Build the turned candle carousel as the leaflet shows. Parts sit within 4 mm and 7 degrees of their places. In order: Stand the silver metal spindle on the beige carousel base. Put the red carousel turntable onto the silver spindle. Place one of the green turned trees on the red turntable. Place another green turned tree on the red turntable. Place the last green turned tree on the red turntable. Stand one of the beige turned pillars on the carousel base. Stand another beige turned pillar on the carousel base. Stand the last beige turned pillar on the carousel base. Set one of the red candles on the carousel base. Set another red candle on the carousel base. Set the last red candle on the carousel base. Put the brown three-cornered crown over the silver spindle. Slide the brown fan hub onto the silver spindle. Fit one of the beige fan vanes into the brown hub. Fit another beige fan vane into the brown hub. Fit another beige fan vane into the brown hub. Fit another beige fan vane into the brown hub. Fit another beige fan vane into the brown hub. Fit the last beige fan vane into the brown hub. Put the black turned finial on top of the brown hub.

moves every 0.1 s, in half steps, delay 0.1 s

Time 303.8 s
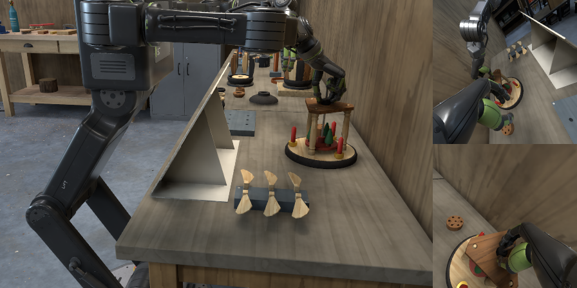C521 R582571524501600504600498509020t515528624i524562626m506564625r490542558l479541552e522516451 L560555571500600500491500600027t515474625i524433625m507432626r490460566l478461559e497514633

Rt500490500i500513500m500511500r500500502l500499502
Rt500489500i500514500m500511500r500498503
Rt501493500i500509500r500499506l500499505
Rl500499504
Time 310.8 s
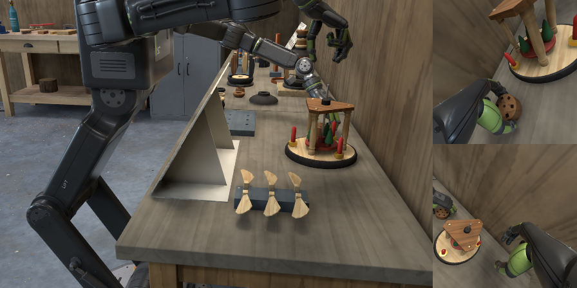C521 R570536495500600500600500509045t515517624i524577626m506577625r490540566l478540559e514498422 L596608570500600500434500575054t515490625i524421625m507421625r490460562l479460556e515533614

L498470499
L496470499i499504500r500499497l500499498
L497480497
hold
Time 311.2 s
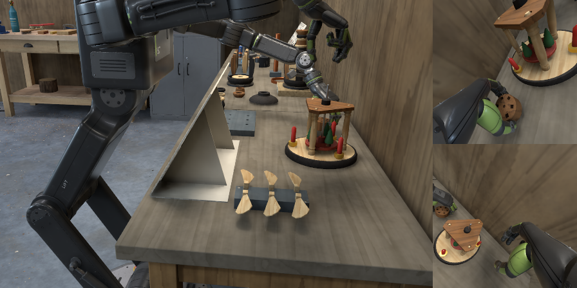C521 R570536495500600500600500509045t515517624i524577626m506577625r490540566l478540559e514498422 L596603570500600500434500575054t515490624i524421625m507421625r490460560l479460554e514531616

hold
L498496499r500499499l500499499
hold
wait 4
L497478497
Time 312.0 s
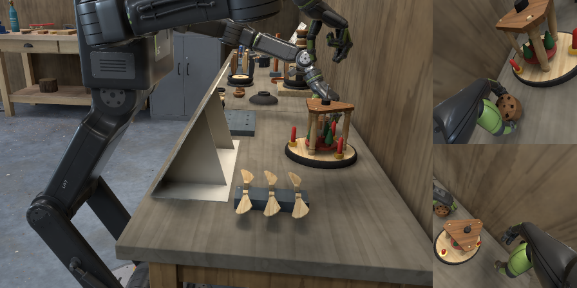C521 R570536495500600500600500509045t515517624i524577626m506577625r490540566l478540559e513498422 L596602570500600500434500575054t515490624i524421625m507421625r490458558l478458552e514531616

L497456497500502500500
L496432492500506500500
L496414486500510500500
L495406477500512500500e508460501
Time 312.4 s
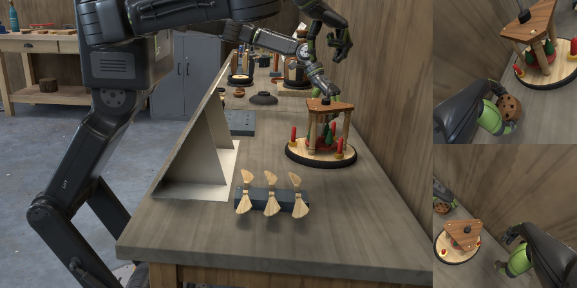C521 R570536495500600500600500509045t515517624i524577626m506577625r490540566l478540559e513498422 L595594569500600500435500576054t515490624i524421625m507421625r490458558l478458552e514527618

L495400466500512500500
L493402455499514502500
L492406444499516502500
L491414435500516500500
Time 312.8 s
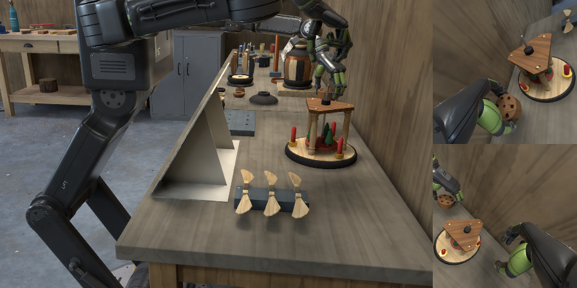C521 R570536495500600500600500509045t515517624i524577626m506577625r490540566l478540559e513498422 L595573563500600500443500582054t515490624i524421625m507421625r490458558l478458552e516519617

L491420429500516500500
L491428423500516500500e534470459
Re500498500 L490436414499516502500e534470451
L488448407499514502500e535474444
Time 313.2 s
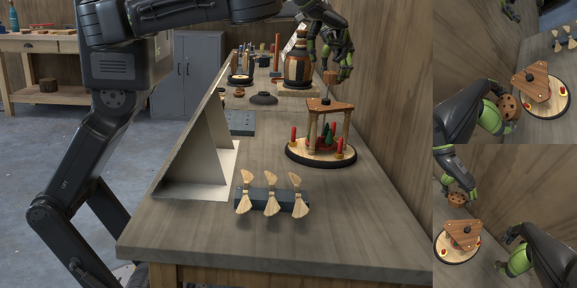C521 R570536495500600500600500509045t515517624i524577626m506577625r490540566l478540559e514498422 L594556548500600500453500588054t515490624i524421625m507421625r490458558l478458552e521513611

L487460404500514500500
L488470413500510500500
L490484426500508500500
L493500447
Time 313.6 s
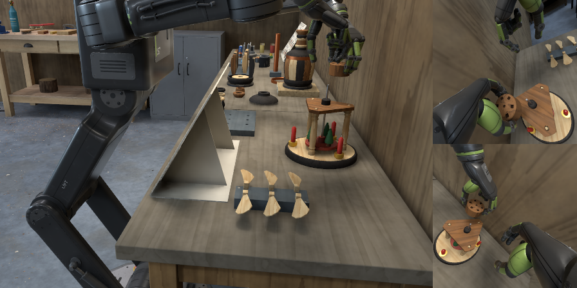C521 R570536495500600500600500509045t515517624i524577626m506577625r490540566l478540559e513498422 L592548528499600500462500593054t515490624i524421625m507421625r490458558l478458552e528508599

L495510466498504499500
L497508484
hold
hold
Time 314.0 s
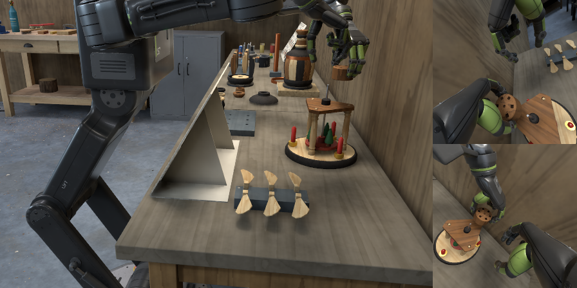C521 R570536495500600500600500509045t515517624i524577626m506577625r490540566l478540559e513498423 L591549520499600499465500594054t515490624i524421625m507421625r490458558l478458552e530509594

L496498501
hold
hold
hold
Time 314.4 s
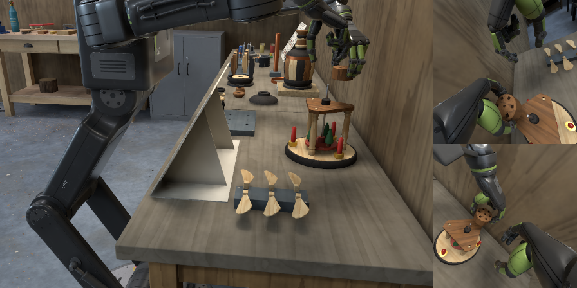C521 R570536495500600500600500509045t515517624i524577626m506577625r490540566l478540559e513498423 L591549520499600499465500594054t515490624i524421625m507421625r490458558l478458552e530509594

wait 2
L483500507
L470504513
L465506515499500502500e485498531
L467506516
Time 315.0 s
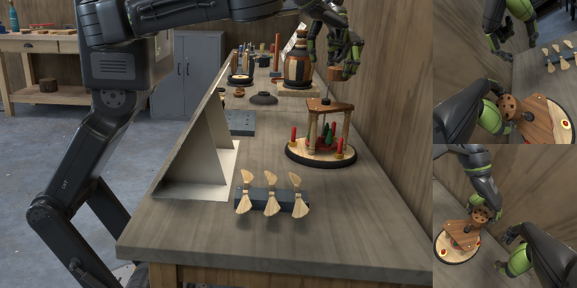C521 R570536495500600500600500509045t515517624i524577626m506577625r490540566l478540559e513498422 L587550522499600499465500594054t515490624i524421625m507421625r490458558l478458552e529510598

L475506510
L485508505
L491510501
L496510499
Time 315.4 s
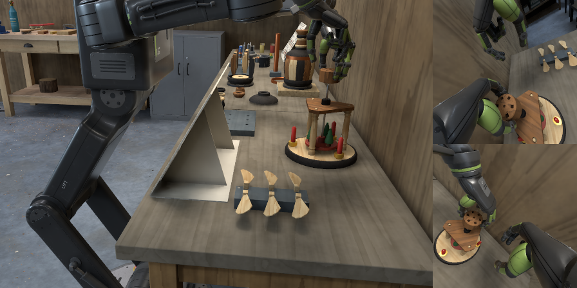C521 R570536495500600500600500509045t515517624i524577626m506577625r490540566l478540559e513498422 L583552524498600499465501594054t515490624i524421625m507421625r490458558l478458552e526510603

L498508499
L496506499
L496506499
L498508499
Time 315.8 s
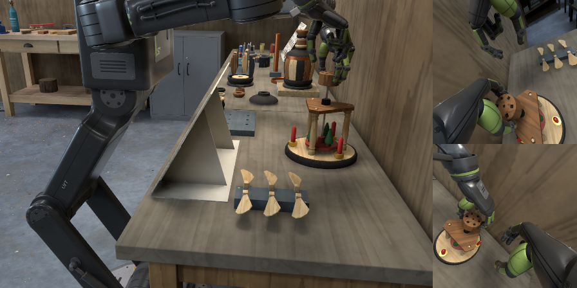C521 R570536495500600500600500509045t515517624i524577626m506577625r490540566l478540559e513498423 L583554524498600499465501594054t515490624i524421625m507421625r490458558l478458552e526511603

hold
hold
hold
hold
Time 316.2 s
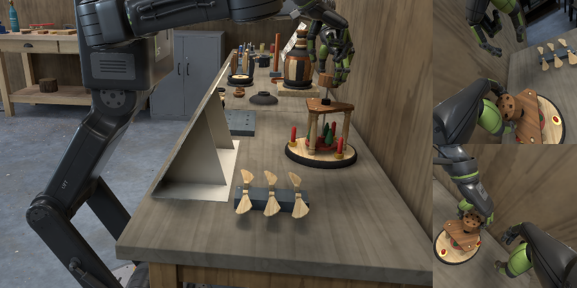C521 R570536495500600500600500509045t515517624i524577626m506577625r490540566l478540559e513498423 L583555524498600499465500594054t515490624i524421625m507421625r490458558l478458552e526511603

L496502499
L496508499
L496512499
L496510499
L496506501
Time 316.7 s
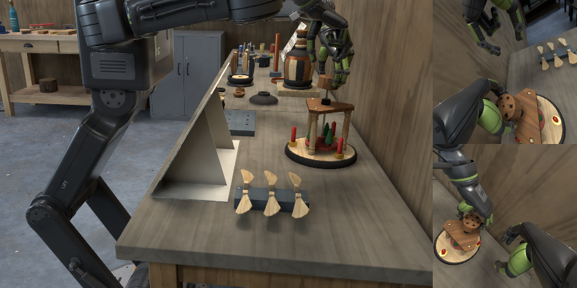C521 R570536495500600500600500509045t515517624i524577626m506577625r490540566l478540559e513498423 L583557524498600499465501594054t515490624i524421625m507421625r490458558l478458552e526512603

hold
L498498499
hold
hold
Lt500494500i500503500m500502500
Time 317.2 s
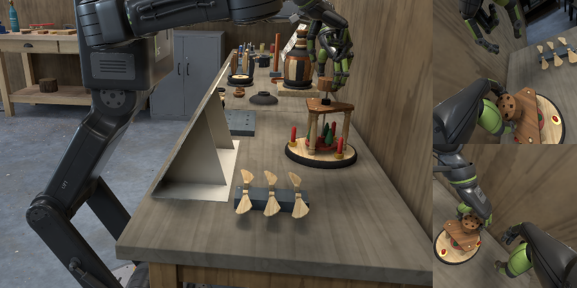C521 R570536495500600500600500509045t515517624i524577626m506577625r490540566l478540559e513498423 L583558524498600499465500594054t515490624i524421626m507421625r490458558l478458552e526513603

Lt500498500i500501500m500501500
Lt500501500i500499500m500499500
Lt500503500i500497500m500497500
Lt500505500i500495500m500495500
Lt500508500i500490500m500489500r500500503l500501502
Lt500504500m500491500r500500504l501503503
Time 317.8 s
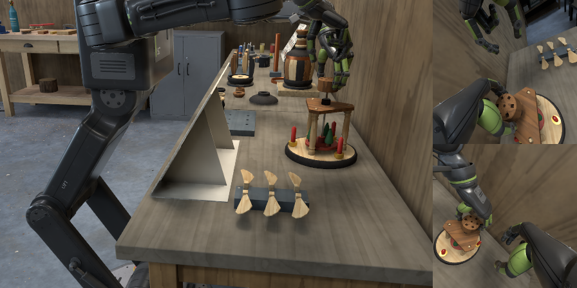C521 R570536495500600500600500509045t515517624i524577626m506577625r490540566l478540559e513498423 L583558524498600499465500594062t515494624i524417626m507417625r490458558l478458552e526513603

Lr500501503l500501503
Lr500500502
L496490499r500500502l500500502
L496482499r500500502
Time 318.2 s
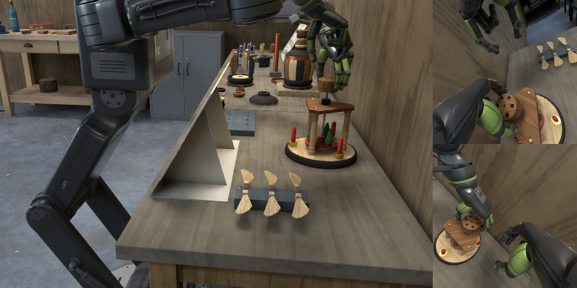C521 R570536495500600500600500509045t515517624i524577626m506577625r490540566l478540559e513498423 L583558524498600499465500594072t515497624i524410626m507409625r490459562l478460555e526513603

L496472499r500500502
L498468499r500500502l500500502
L499466497
L497470497r500500502
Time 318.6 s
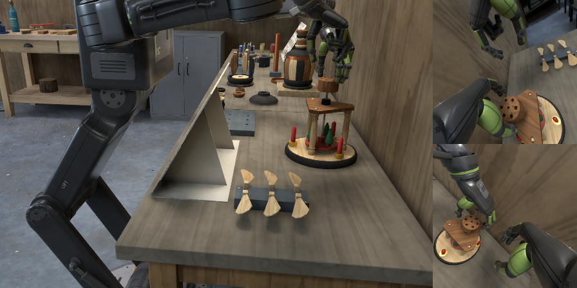C521 R570536495500600500600500509045t515517624i524577626m506577625r490540566l478540559e513498423 L583553524498600499465500594072t515497624i524410626m507409625r490459564l478461558e526511603

L497480497r500501501l501500501
L496492499r500501501l501500501
hold
hold
hold
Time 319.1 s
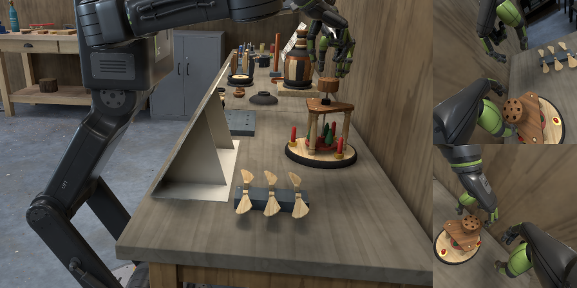C521 R570536495500600500600500509045t515517624i524577626m506577625r490540566l478540559e513498423 L583549524498600499465500594072t515497624i524410626m507409625r490460566l479461559e526509603

hold
L496500499
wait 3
L499484497
L502468494
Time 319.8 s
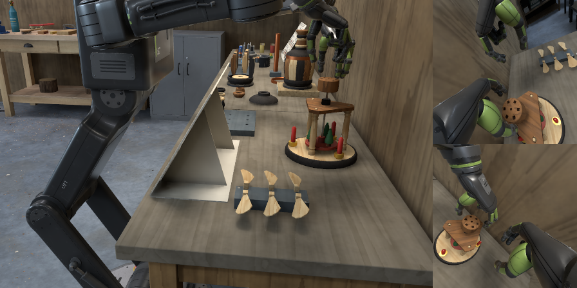C521 R570536495500600500600500509045t515517624i524577626m506577625r490540566l478540559e513498423 L583550524498600499465500594072t515497624i524410626m507409625r490460566l479461559e526510603

L511454487501500498500e511472476
L520450479503500497500
L528456474
L530466470501500498500
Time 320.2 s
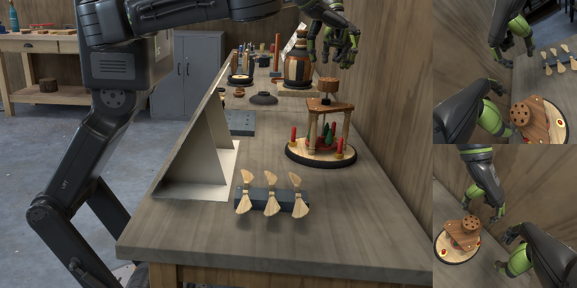C521 R570536495500600500600500509045t515517624i524577626m506577625r490540566l478540559e513498423 L586542522499600500465500594072t515497624i524410626m507409625r490460566l479461559e528505599

L526478475501500498500
L521484482
L510492491501500498500
hold
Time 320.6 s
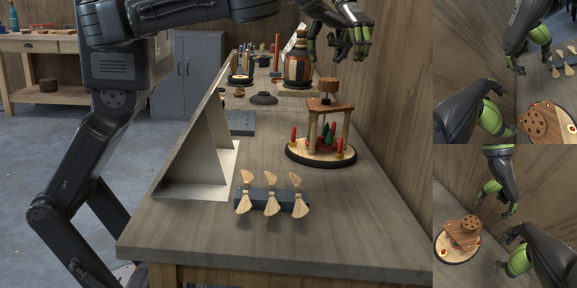C521 R570536495500600500600500509045t515517624i524577626m506577625r490540566l478540559e513498423 L592537517499600500465499594072t515497624i524410626m507409625r490460566l479461559e531502590

hold
hold
B499498494
B497495485
